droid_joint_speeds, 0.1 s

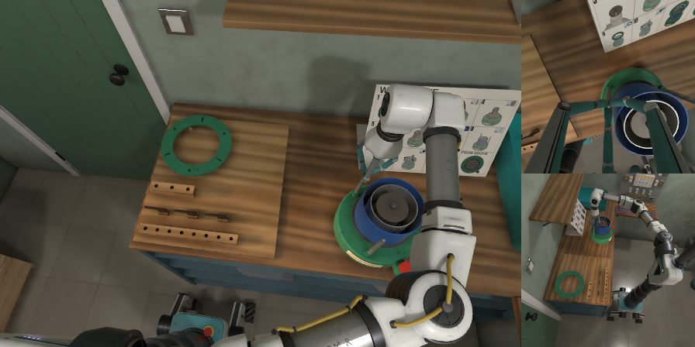R joints 83 69 -75 69 -95 96 -43, 542 -527 1083, 0 0 -100, -74 -67 -1, 2, tips 0 -7 199, 7 5 198, -6 3 198. Torso joints 464. Base. Camera 109 -330 1893, 44 10 -89, 14 -99 -4

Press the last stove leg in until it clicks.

[0.01, 0.01, 0.01, 0.02, -0.01, 0.01, 0.00, 1.00, 0.000, 0.000, 0.000, 0.000, 0.000, 0.000, 0.000, 0.000, 0.000, 0.001, 0.000, 0.000, 0.00]
